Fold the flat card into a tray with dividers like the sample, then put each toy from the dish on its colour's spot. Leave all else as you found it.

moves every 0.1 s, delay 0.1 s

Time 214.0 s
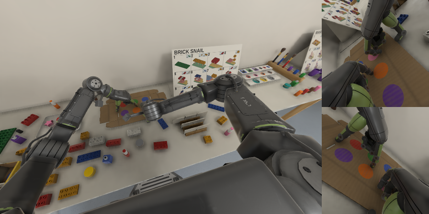C551 R480629340498600507470492595029t516517607i516577608m506544574r490540566l478539560e562567328 L448626352500600502405500470072t515513623i515395624m506457575r490460567l479461560e406594277 E485551

R499493507
R499491507
R499490508
R498489509 Lt504490503i505513504
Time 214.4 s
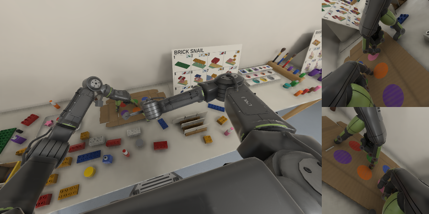C551 R480627340498600507470493595029t516517607i516577608m506544574r490540566l478539560e562566328 L448626352499600502405500469072t515513623i515395624m506457575r490460567l479461560e406594277 E485551

R498489511
R497489512t499503497 Li506513504
R497491513
R497494512
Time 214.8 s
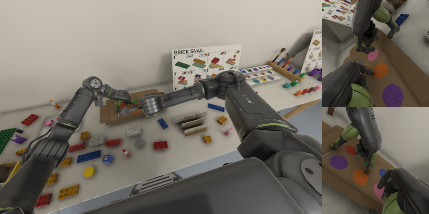C551 R479623343498600507470492595028t515517606i516577608m506544574r490540566l478539560e562564329 L448626352499600502405500469071t515512623i515396624m506457575r490460567l479461560e406594278 E485551

R499497508
Rt500500498 Lt503492502
hold
R500501503t500499499
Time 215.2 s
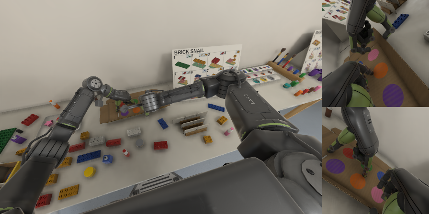C551 R478621344498600507470492595026t515519606i516577608m506544574r490540566l478539560e562563329 L448626352499600502405500469071t516512623i515396624m506457575r490460567l479461560e406594277 E485551

Rt501498499
hold
Rt501498499
Rt501498499
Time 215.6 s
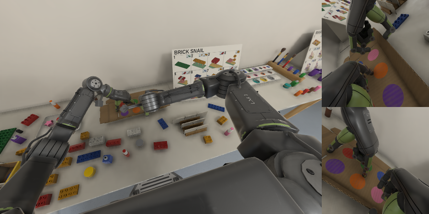C551 R478621345498600507470492595027t515518606i516577608m506544574r490540566l478539560e562563328 L448626352499600502405500469071t516512623i515396624m506457575r490460567l479461560e406594277 E485551

hold
R502500497e500498500 Lt502492502
R504499489t501499499e502499500
R505503485e502501500
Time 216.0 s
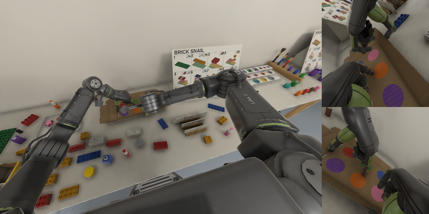C551 R479622343498600508470492595028t516517606i516577608m506544574r490540566l478539560e562563328 L448627352500600501405500469071t516512623i516396624m506457575r490460567l479461560e406594277 E485551

R505513485t500499500
R503518491
R500518497 Lt501492502
R499512504
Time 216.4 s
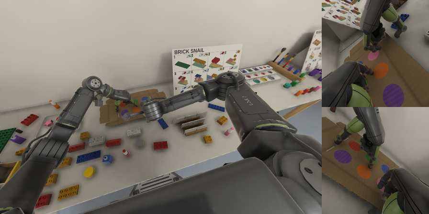C551 R481627338498600508470492595029t516517607i516577608m506544574r490540566l478539560e562565328 L448626352500600501405500469071t516512623i516396624m506457575r490460567l479461560e406594277 E485551

R497505510
R496496511
R497489509 Lt500493501
R497485510 Lt500494501i504513503
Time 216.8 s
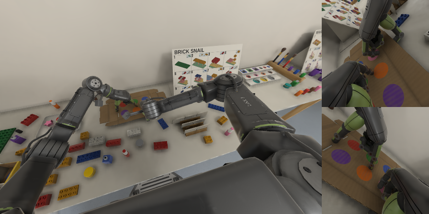C551 R479628342498600508470492595029t516517607i516577608m506544574r490540566l478539560e562567327 L448626352500600501405500469071t516512623i516396624m506457575r490460567l479461560e406594277 E485551

R496483515e498488502 L500515494t500495501
R494486518e496489502 Lt500495501
R493490520t499501500e496491502
R493495520
